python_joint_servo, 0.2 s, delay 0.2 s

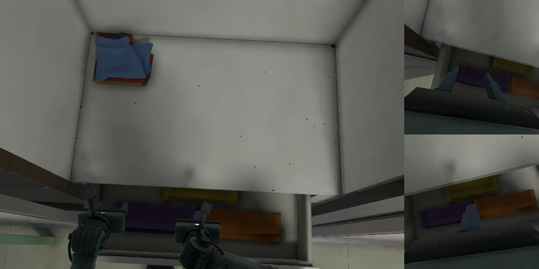R joints 13 9 -69 114 -12 -101 66, 312 14 803, 48 -2 -88, -1 -100 2, 0. L joints -23 14 1 136 12 -86 10, 325 253 822, 44 -3 -90, 0 -100 4, 58. Torso joints 426. Base. Camera 237 15 1916, 27 0 -96, 5 -100 1
right.servo_j([0.231, 0.151, -1.200, 1.988, -0.204, -1.765, 1.159])
right.gripper.move(0.000)
left.servo_j([-0.403, 0.244, 0.019, 2.369, 0.205, -1.494, 0.176])
left.gripper.move(0.058)
torso.move(0.426)
base.move(0.000, 0.000, 0.000)

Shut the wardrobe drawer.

right.servo_j([0.230, 0.151, -1.201, 1.990, -0.206, -1.766, 1.160])
left.servo_j([-0.412, 0.243, 0.020, 2.375, 0.203, -1.483, 0.175])
base.move(-0.046, 0.000, 0.000)
